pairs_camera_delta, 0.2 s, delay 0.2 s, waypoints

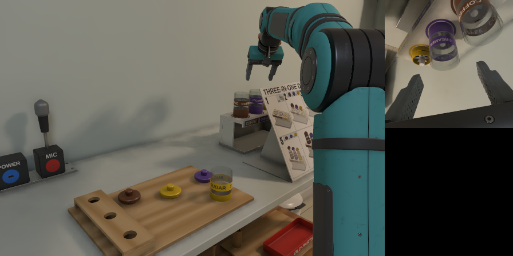R 246 -189 1102, -4 62 78, -100 -1 -5, 74. Camera 1249, 2 -95 -31

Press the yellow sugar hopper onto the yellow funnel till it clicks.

position x=-22 y=-14 z=-123 rotation rx=-0.3 ry=+0.4 rz=+0.4
